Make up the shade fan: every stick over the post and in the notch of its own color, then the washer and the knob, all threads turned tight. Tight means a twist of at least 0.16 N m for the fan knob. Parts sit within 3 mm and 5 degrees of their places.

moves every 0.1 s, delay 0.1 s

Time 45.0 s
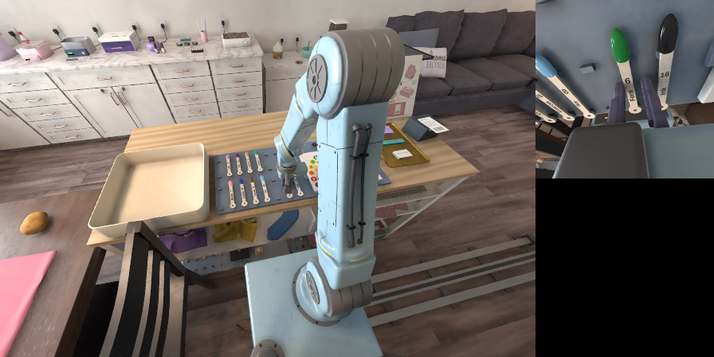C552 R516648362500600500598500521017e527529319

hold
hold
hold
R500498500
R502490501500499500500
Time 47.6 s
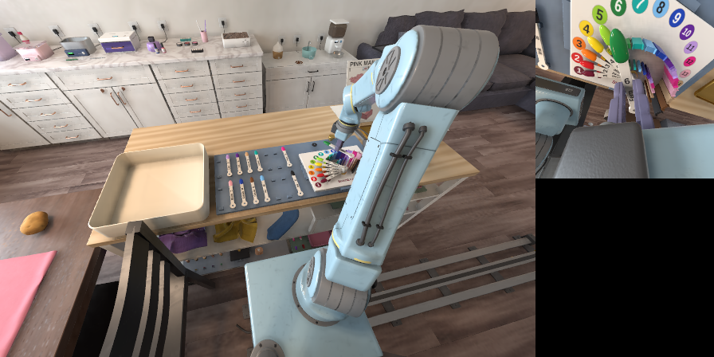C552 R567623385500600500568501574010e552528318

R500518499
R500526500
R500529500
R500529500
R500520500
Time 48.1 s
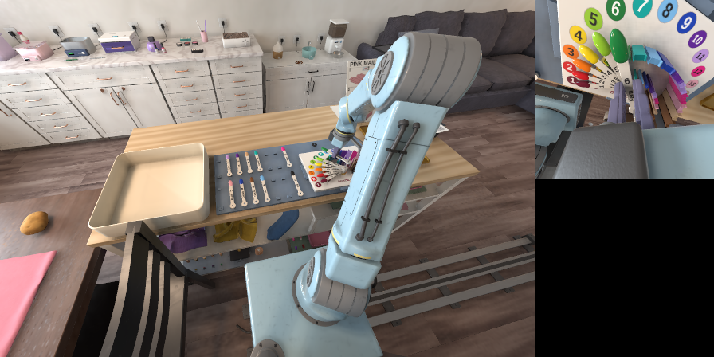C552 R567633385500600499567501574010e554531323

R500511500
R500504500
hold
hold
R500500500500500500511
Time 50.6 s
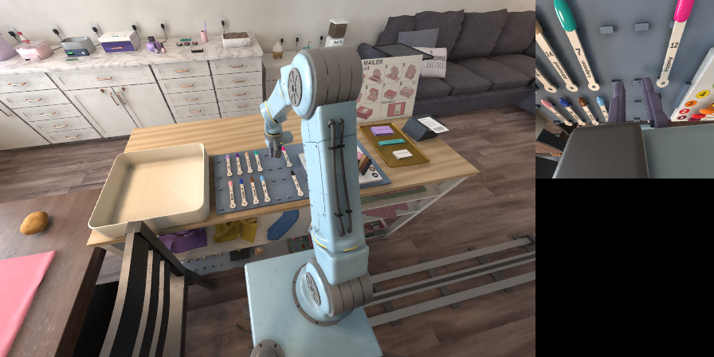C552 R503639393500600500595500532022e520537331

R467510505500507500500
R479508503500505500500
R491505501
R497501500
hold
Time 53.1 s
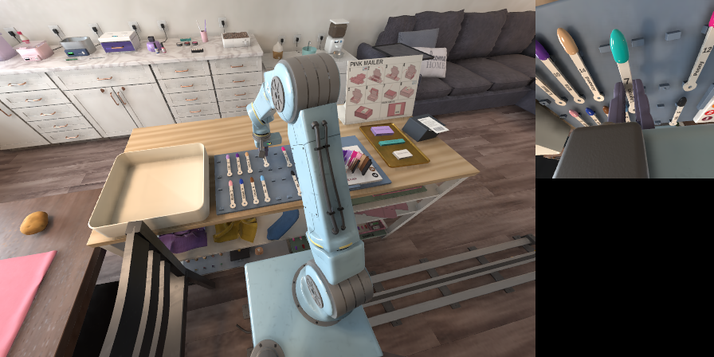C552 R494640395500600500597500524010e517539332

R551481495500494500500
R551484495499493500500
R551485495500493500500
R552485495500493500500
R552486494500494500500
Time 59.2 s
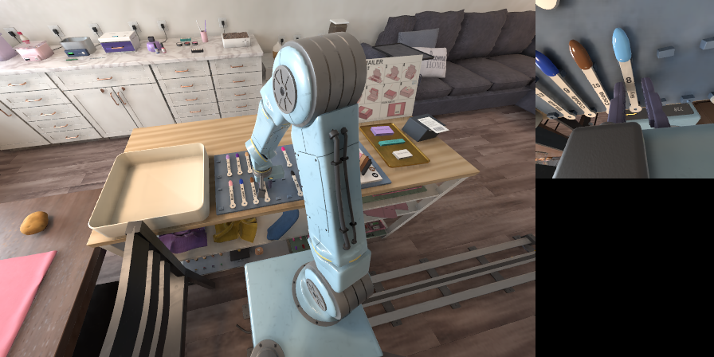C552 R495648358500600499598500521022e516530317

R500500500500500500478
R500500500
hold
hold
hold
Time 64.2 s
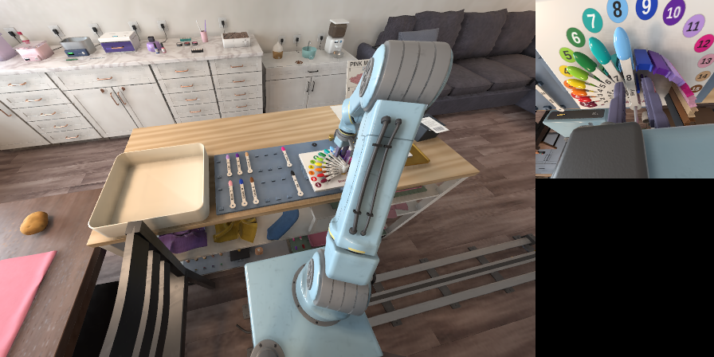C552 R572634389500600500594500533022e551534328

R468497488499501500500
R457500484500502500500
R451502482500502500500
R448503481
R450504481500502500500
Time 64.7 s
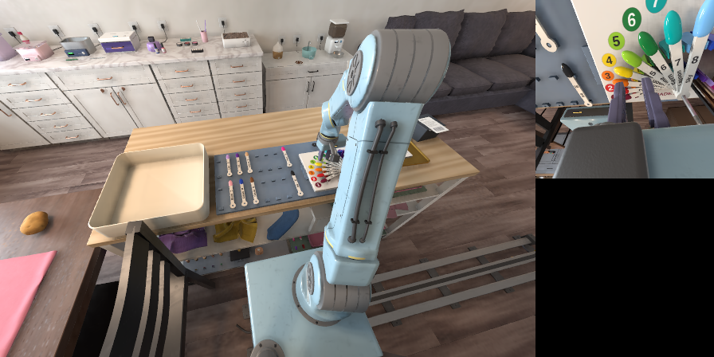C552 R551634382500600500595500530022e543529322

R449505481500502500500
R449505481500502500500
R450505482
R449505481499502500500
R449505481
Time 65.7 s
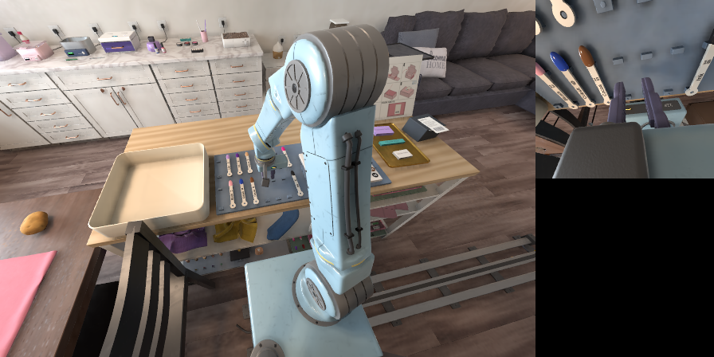C552 R495639361501600500597500523022e519527312

R452508483
R461507486500501500500
R473506490500501500500
R485505494
R494502498
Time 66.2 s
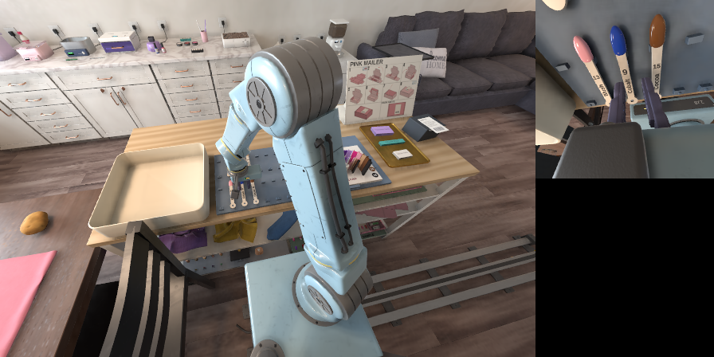C552 R474643354500600500598500521022e507530311

hold
hold
hold
R501508500
R501515500
R501513501
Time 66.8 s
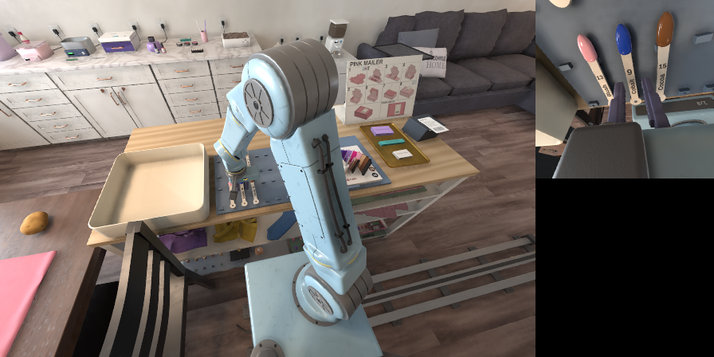C551 R473645353500600500598500521022e506531312

R502506501
hold
R501500500
R500500500500500500478
R500500500
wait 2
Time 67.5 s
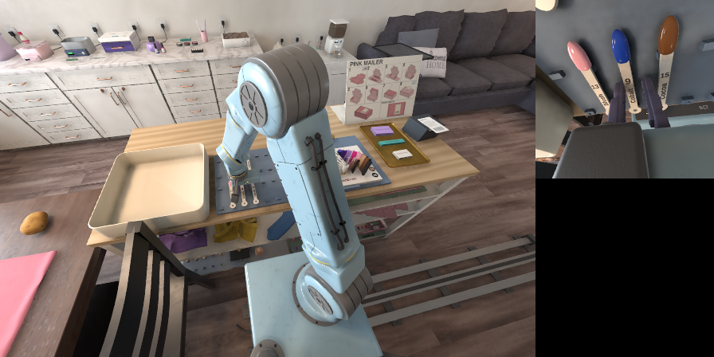C552 R474648354500600500598500521022e504532314

hold
hold
hold
hold
R501498500
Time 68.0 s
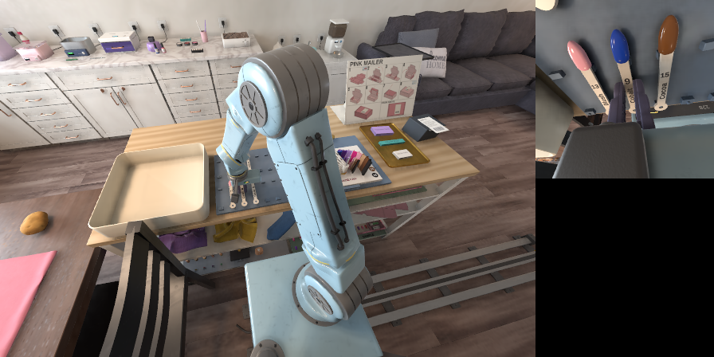C552 R474648354500600500598500521011e505532314

R502492501
R507484502500501500500
R520479507
R535478512500501500500
R544480516499502500500
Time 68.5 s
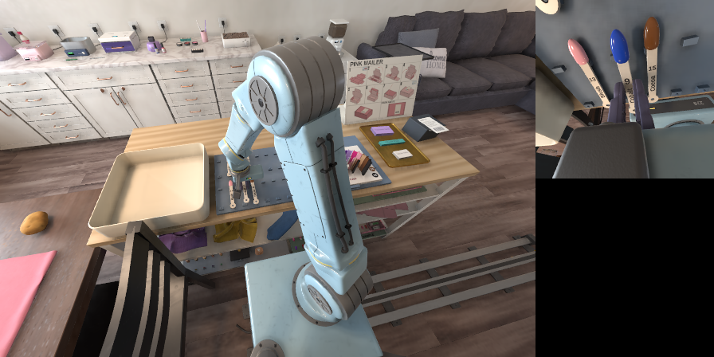C552 R478642355500600500598500520010e509529312

R548482518
R548484518500502500500
R549485518
R550487518500502500500
R550488518
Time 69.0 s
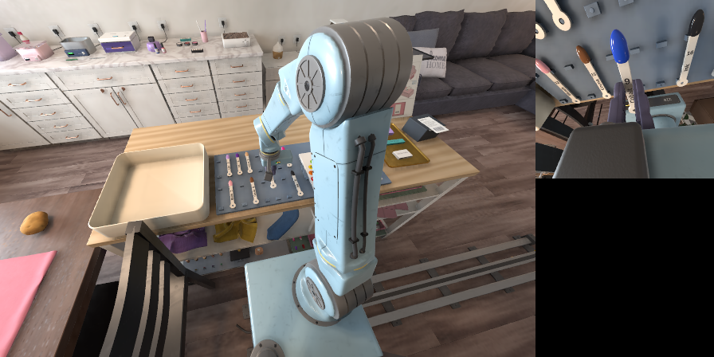C552 R504632364499600500599501517010e524525309

R550488518500502499500
R550489519500502499500
R550490519500502500500
R551490518500502500500e512503507
R550490518501502500500
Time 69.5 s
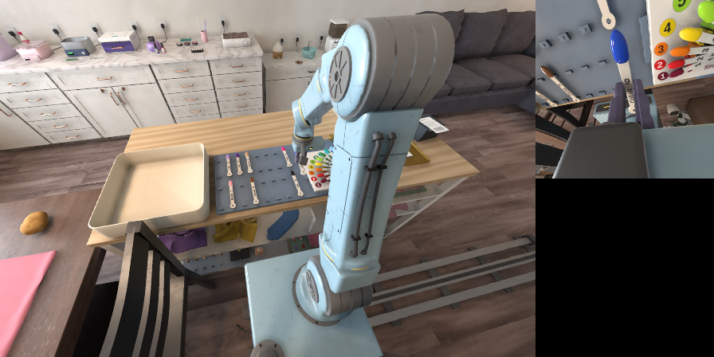C552 R531626374500600499599500514010e533524311

R550492519501502500500
R551493519500502500500
R550493519500502500500
R548495518500502499500
R544498516
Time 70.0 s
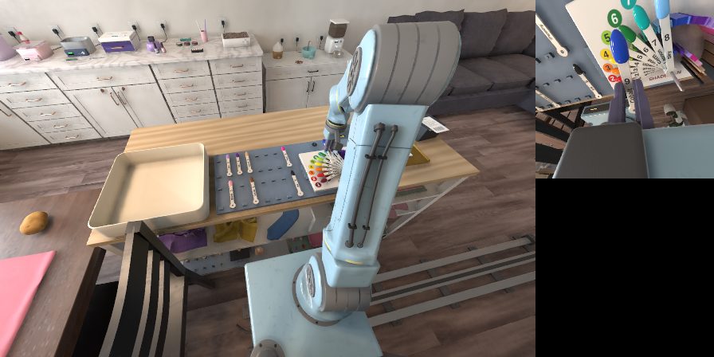C552 R559621384499600500599501510010e541527317

R534501512500501500500
R522504507
R510503504
hold
hold
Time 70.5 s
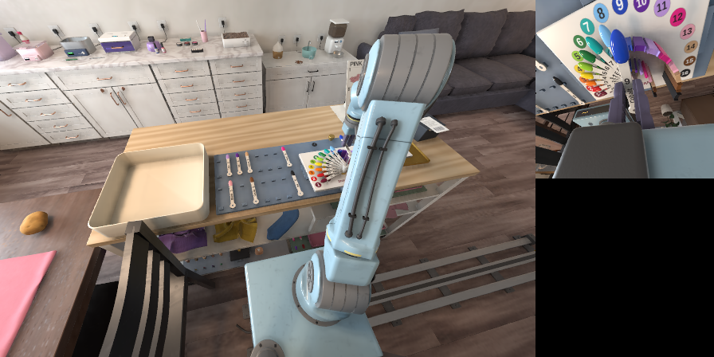C552 R575622390500600499600500509010e548531324

hold
R501502501500501500500
R502503502
R502505502500501500500
R501508501
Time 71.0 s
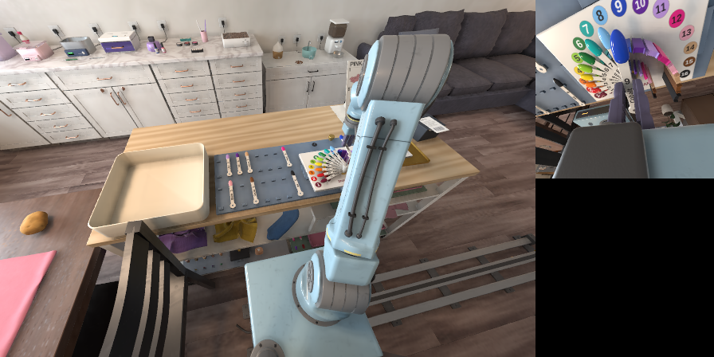C552 R576622391500600500600500508010e548531325

R500515500
R500520499
R500522500
R500521500
R500516500
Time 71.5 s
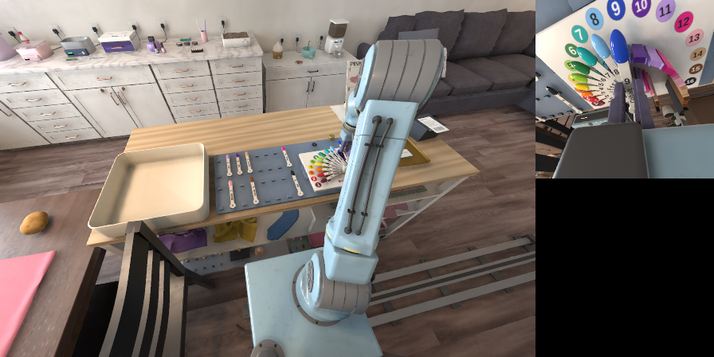C552 R576631391500600500600500507010e549534329

R500509500
R500504500
hold
hold
R500500500500500500511
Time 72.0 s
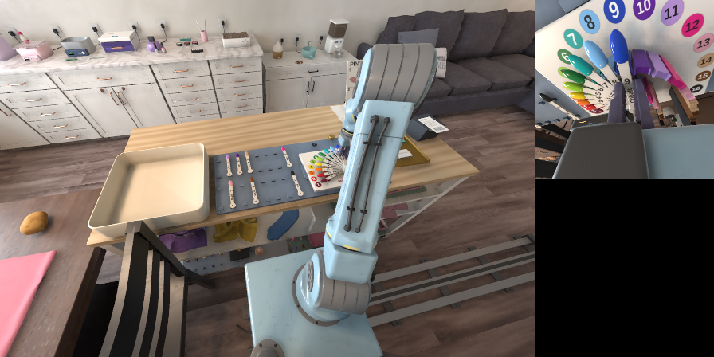C552 R576635391500600500600500507010e549535331

hold
hold
hold
R500497500
R499490500
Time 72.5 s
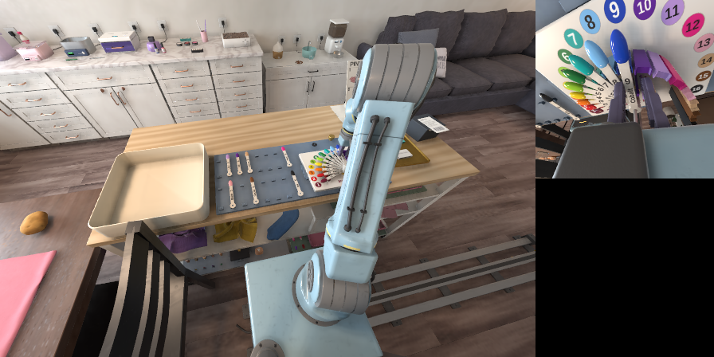C552 R576635391500600500600500507022e549535331

R490487500
R475489500500499500500
R460494500
R450499500500498500500
R445502500
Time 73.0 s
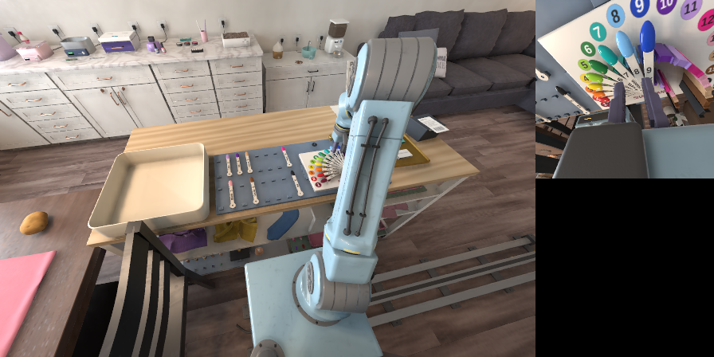C552 R566631391500600500600500508022e544533327

R444503500500498500500
R444504499500498500500
R444505500500498500500
R444506500499498500500
R443507500499498500500
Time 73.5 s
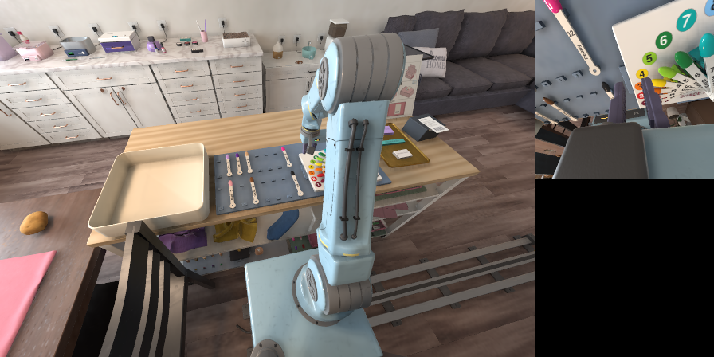C552 R536632391500600500599500512022e532532326

R443507500500497500500
R443507500
R444508500500498500500
R444508500500498500500
R445508500500498501500
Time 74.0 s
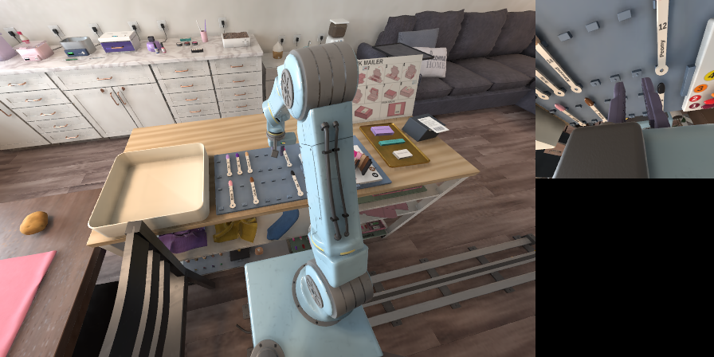C552 R504636391501600500599500516022e518535327

R443508500500498501500
R445509500500498500500
R447510500500498500500
R457509500
R470508500500499500500
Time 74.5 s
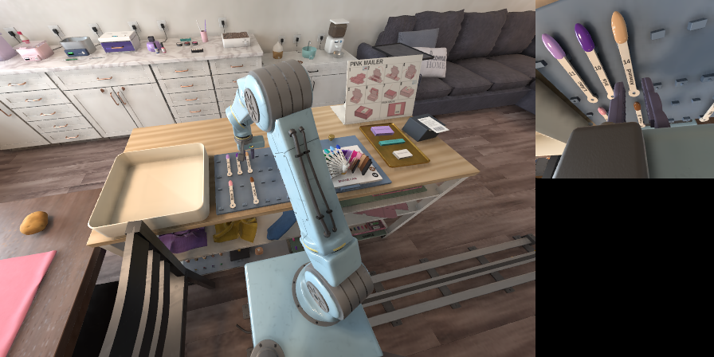C552 R475641391500600499598500520022e502543330

R483505500
R493503500
hold
hold
hold
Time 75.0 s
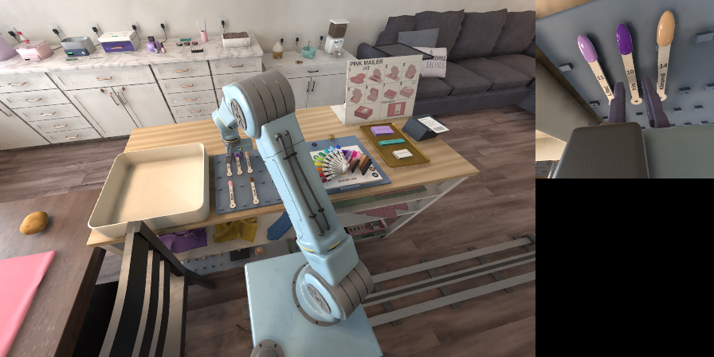C552 R466644391500600499598500520022e497546331

R501507500
R502514501500499500500
R502512501
R502506501
R502502500
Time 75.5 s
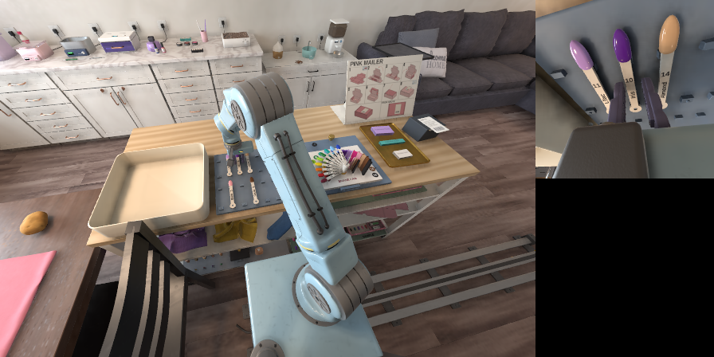C552 R466648391500600499598500521022e497548333

hold
hold
R500500500501500500478
hold
hold
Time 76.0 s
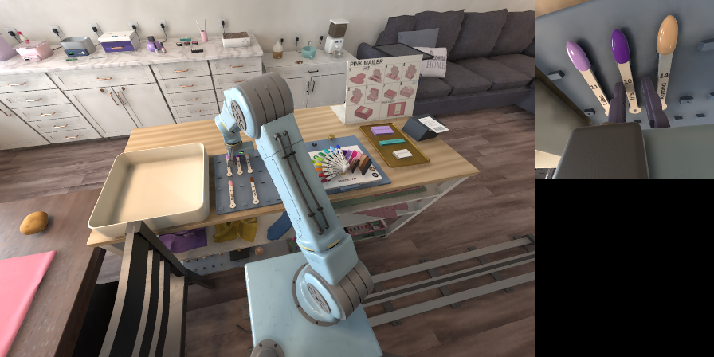C552 R467648391500600500598500521019e497548333

hold
hold
hold
R500498500
R502490500
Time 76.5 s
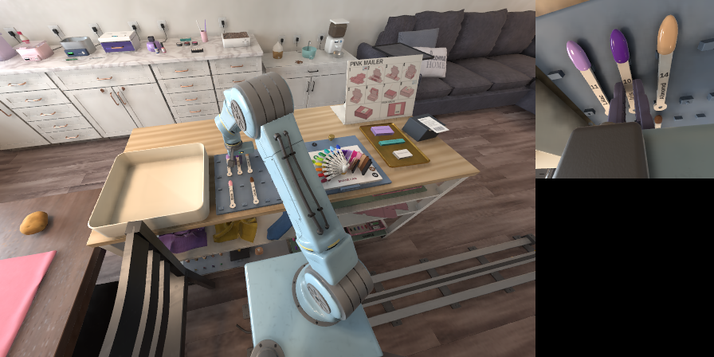C552 R467648391500600500598500521010e497548333

R508480500500501500500
R524474500500503500500
R539473500499504500500
R549477500499504501500
R553480500500505500500
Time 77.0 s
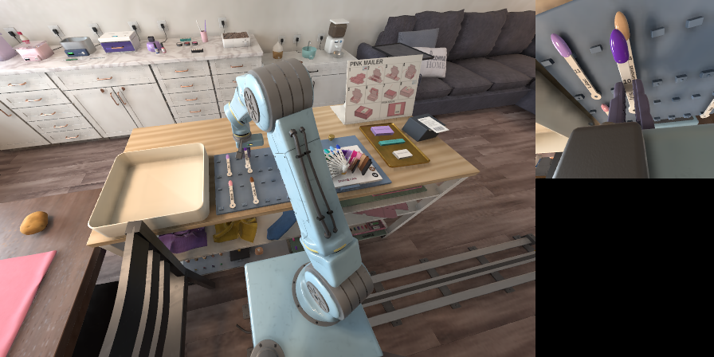C552 R476638391500600500598500518010e504541329

R555483500500506500500
R555485499500505500500e523486490
R555487500500505500500
R554488500500506499500
R556489500500506499500
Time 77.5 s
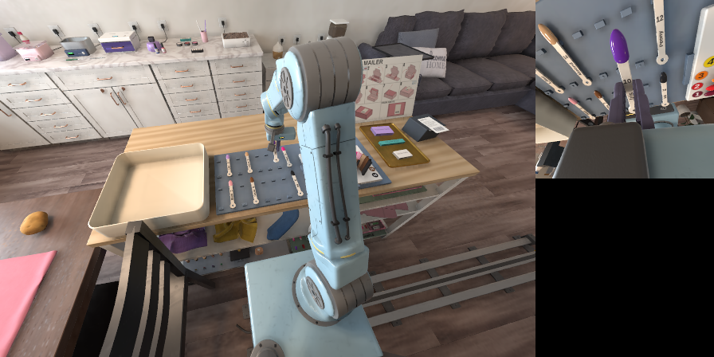C551 R509628391500600500600500507010e518533324

R556490500500505500500
R556491499500505500500
R555492500500506500500
R556492500500506500500
R557493501500505500500
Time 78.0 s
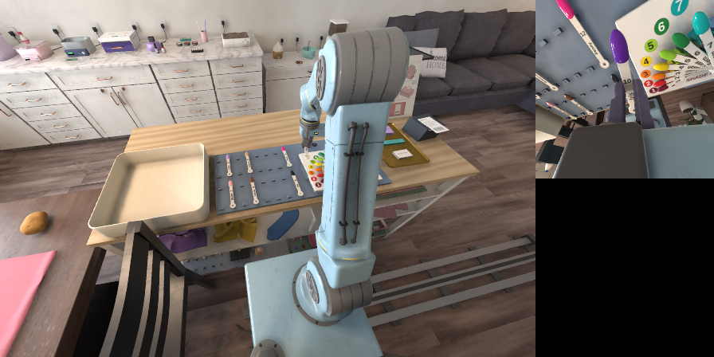C552 R539623390500600500600500496010e531529321

R556494500500505500500
R556495500500506500500
R554497500500506500500
R549499500500505499500
R538503500500504499500
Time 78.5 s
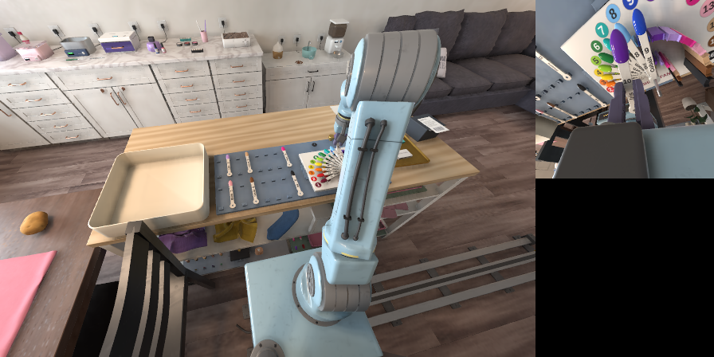C552 R570621390499600500599500486010e542530323

R524505500
R511503500500501500500
R503501500
hold
hold
R501501501
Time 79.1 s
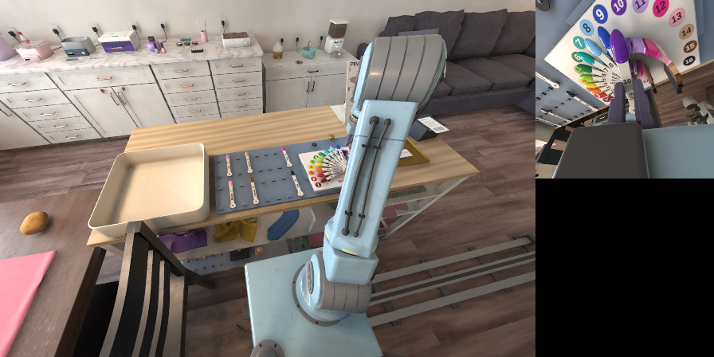C552 R579622390500600500599500483010e547532326

R503503502
R502506502
R501508500
R500513500
R500517500
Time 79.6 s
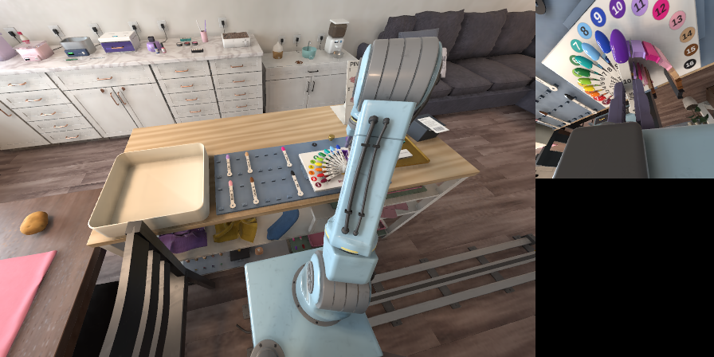C552 R580625391500600500599500483010e547533327

R500520500
R500519500
R500514500
R500509500
hold
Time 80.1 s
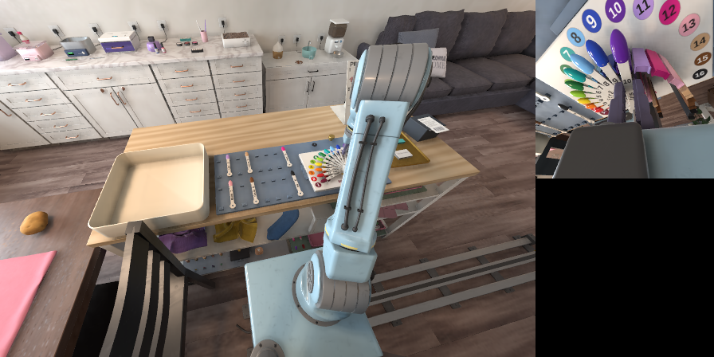C552 R579634391500600500599500483010e548536331

R500501500
hold
hold
R500500500500500500511
hold
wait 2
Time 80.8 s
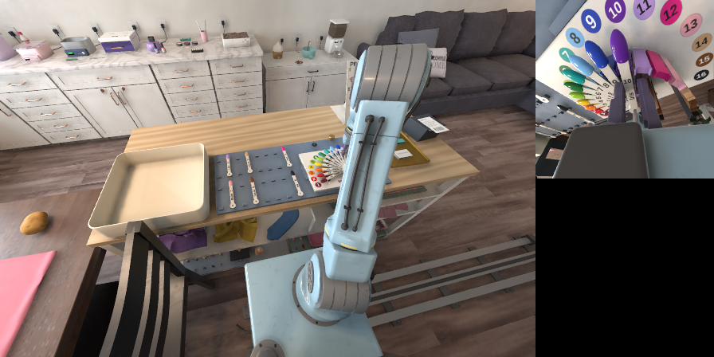C552 R579635391500600500599500483021e548536332

R500497500
R499491500
R493489500
R481493499500499500500
R468498499500497500500
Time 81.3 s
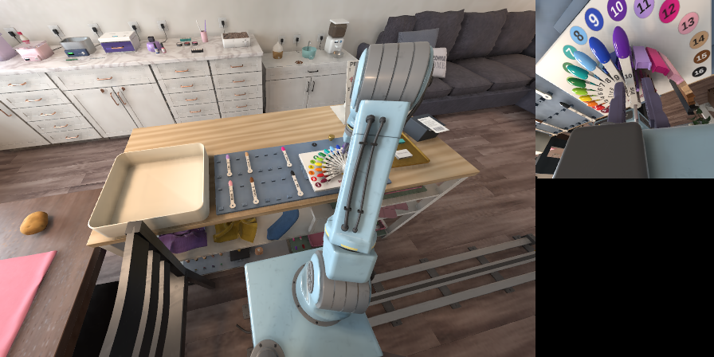C552 R578632391500600500599500483022e547535330

R456500499500496500500
R450502499500495500500
R448504499499495500500
R446504499499495500500
R447503499500495500500
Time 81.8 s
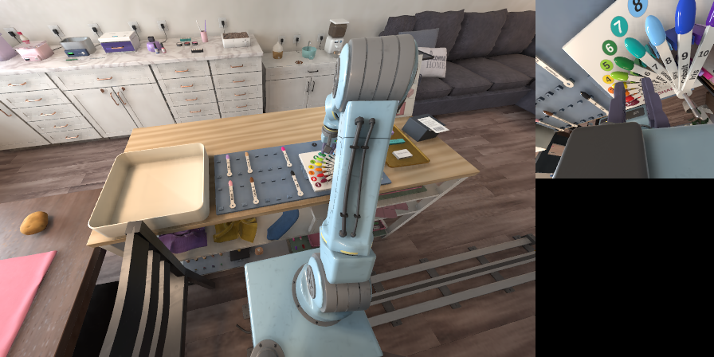C552 R555632390500600500600500490022e537532327

R448504499500496500500
R448505499500496500500
R447505499500495500500
R446505499500495500500
R448505499500495500500
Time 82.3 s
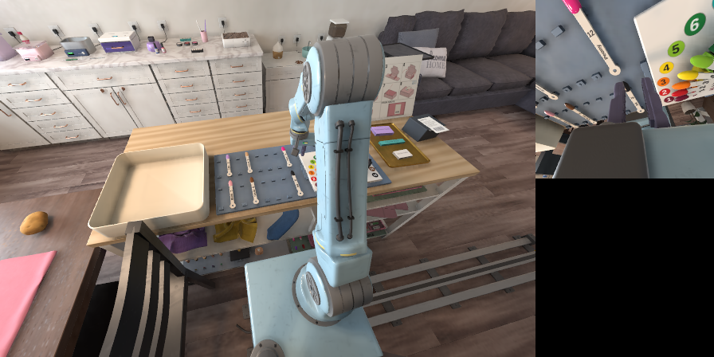C552 R526634390500600500600500499022e525533326

R449506499500495500500
R448506499500495501500
R447506499500495501500e473509501
R447505499500496500500
R447506499500496500500
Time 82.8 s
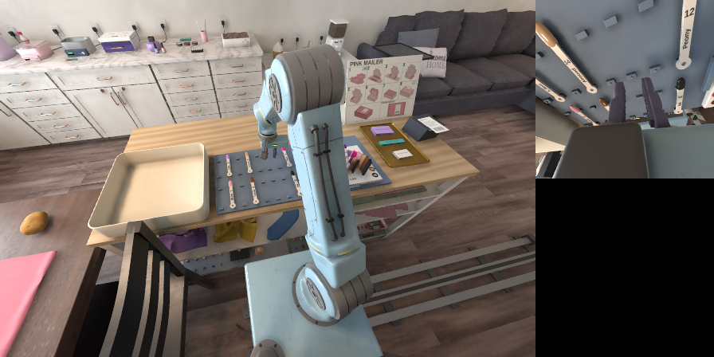C552 R497637389500600500600500508022e512536326

R449507499500495500500
R449507499500495500500
R448507499500496500500
R452507499500496501500
R460507499500496501500
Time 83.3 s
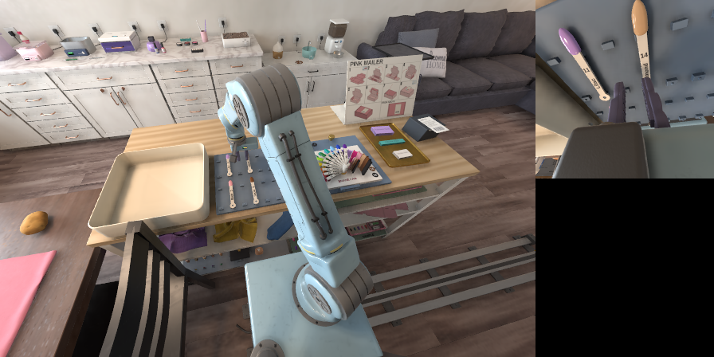C552 R469641389501600499599500517022e498544328

R473507499500497500500
R484505500
hold
hold
hold
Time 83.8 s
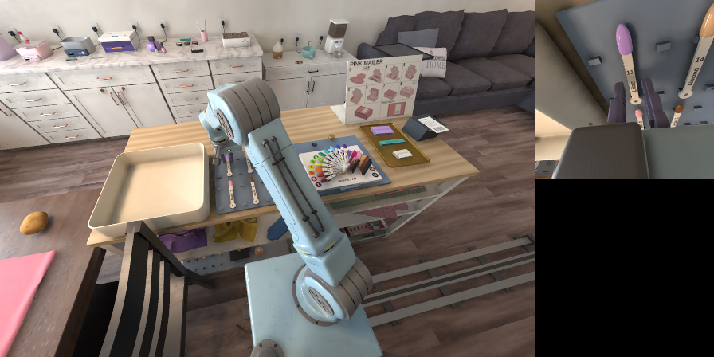C552 R455644389500600499598500521022e491549329

hold
R501508500
R501514500
R502512501
R502506500
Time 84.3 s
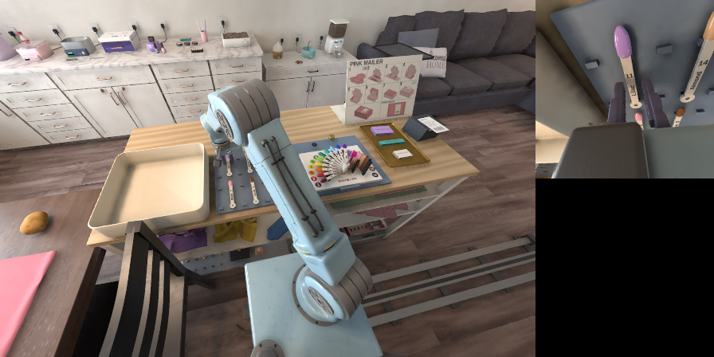C552 R455646389500600499598500521022e490550330

R501502500
hold
R500500500500500500478
hold
hold
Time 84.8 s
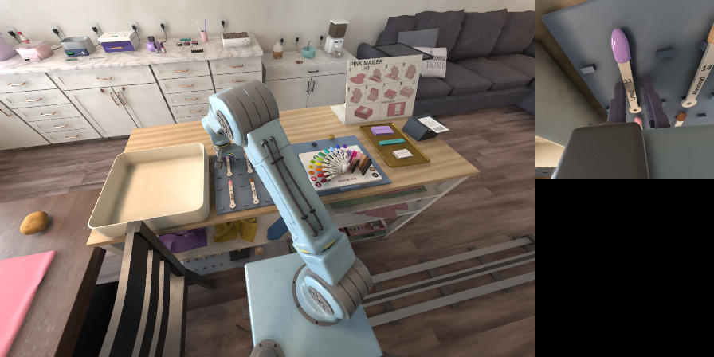C552 R456648389500600499598500521020e490551331

hold
hold
hold
R501499500
R502494500
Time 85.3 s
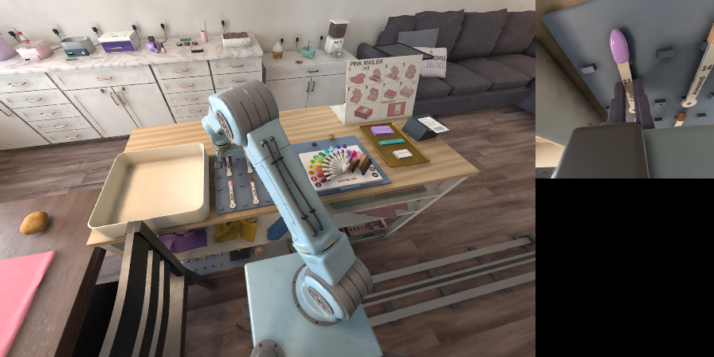C552 R456648389500600499598500521010e490551331

R505488500500501500500
R518485500500503500500
R532484501500504500500
R544484501500506500500
R549485501500507500500
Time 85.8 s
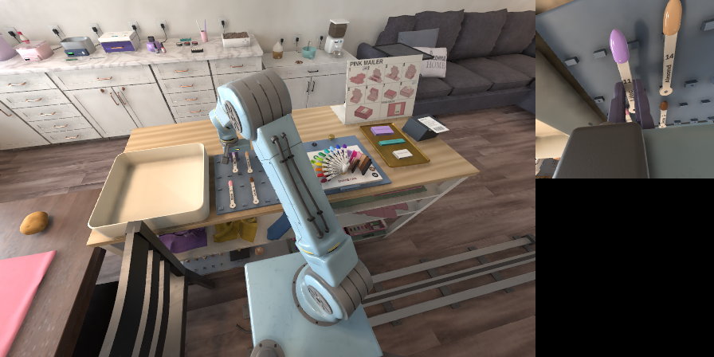C552 R466641389500600500599500516010e495545329

R551486500500507500500
R552487500500508500500
R551488500500508500500
R552488501500507499500
R551489501500507499500
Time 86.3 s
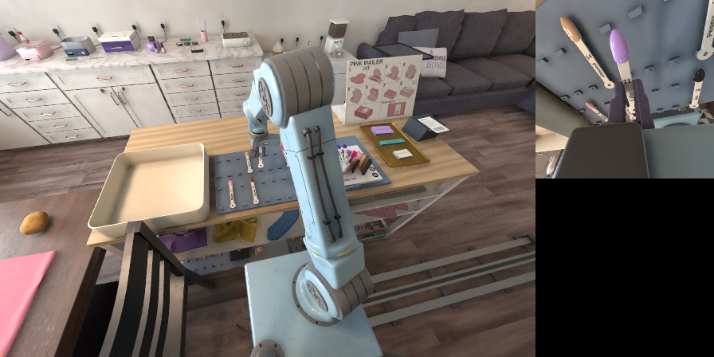C552 R494634389499600500600501502010e510536325

R552489501500508500500
R553489501500508500500
R552490500500507500500
R552491500500507500500
R552491501500508500500
